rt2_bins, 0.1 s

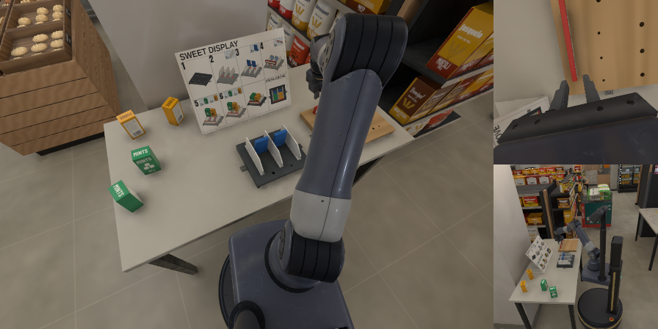R 590 -243 959, 9 -29 -95, -92 -38 3, 30. Base. Head -9 58. Camera 9 142 1505, 52 -8 -85, -16 -99 0

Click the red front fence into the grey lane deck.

0 130 126 125 127 128 123 186 128 128 128 128 128
